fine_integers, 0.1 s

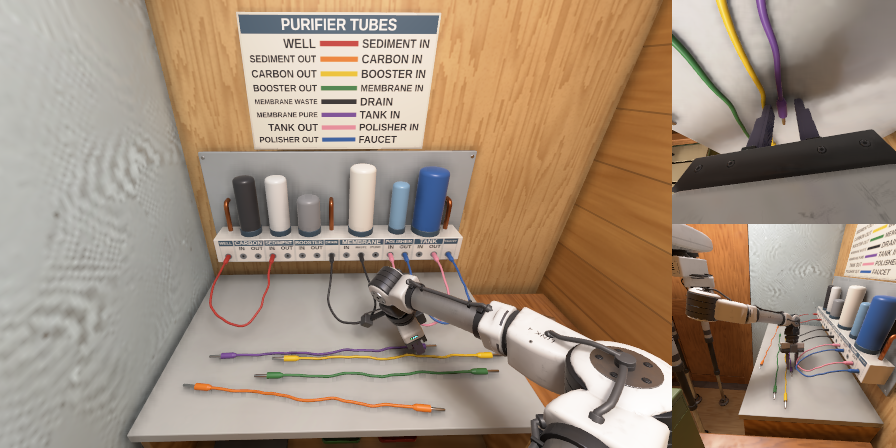R 747 -204 19, 9 -42 -90, 98 19 1, 29. Base. Head 0 28. Camera 260 0 619, 88 0 -47, 0 -100 0
74666,-20380,1950,17602,21400,-3893,2935,0,0,0,-9,4893

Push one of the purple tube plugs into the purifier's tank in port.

74733,-20406,1185,17605,21398,-3767,229,17,-5,1,10,4903
